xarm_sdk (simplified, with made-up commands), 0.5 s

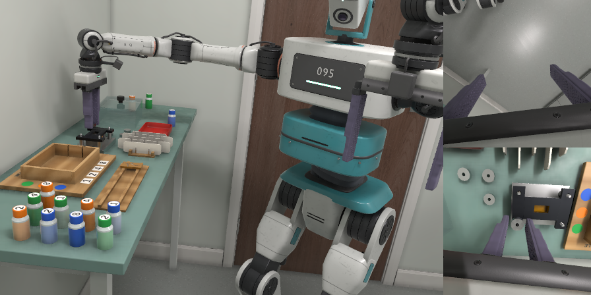R 453 -619 63, 0 0 -100, 83 56 0, 33. L 445 294 229, 0 0 -100, 0 100 0, 128. Base. Camera 1091 481 457, -71 -61 -34, -67 74 9
right.set_servo_cartesian([452.9, -618.9, 63.4, -179.9, 0.0, 123.8])
right.set_gripper_position(220)
left.set_servo_cartesian([445.2, 293.8, 229.3, 180.0, 0.0, -180.0])
left.set_gripper_position(850)
base.move(0.0, 0.0, 0.0)

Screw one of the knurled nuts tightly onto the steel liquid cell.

right.set_servo_cartesian([453.0, -618.7, 63.4, -179.9, 0.1, 136.2])
right.set_gripper_position(1)
left.set_servo_cartesian([445.3, 293.8, 229.3, 180.0, 0.0, -180.0])
